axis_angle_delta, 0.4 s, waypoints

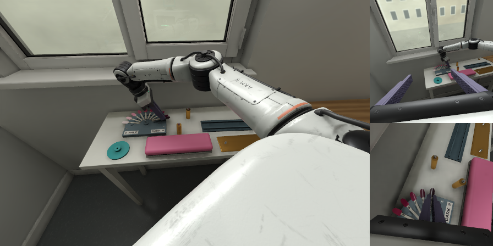R 570 -263 47, -17 -36 -92, -90 43 0, 6. L 327 237 367, 70 -64 -32, -67 -74 2, 128. Base. Head -40 45. Camera 133 -52 469, 55 -45 -71, -64 -77 0

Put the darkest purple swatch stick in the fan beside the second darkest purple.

right position: 0.0 0.0 -0.7; rotation: 0.00 0.01 1.00 0.5; gripper: 0.0
left position: 0.0 0.0 0.0
base: 0.0 0.0 0.0
head: 0.1 0.0
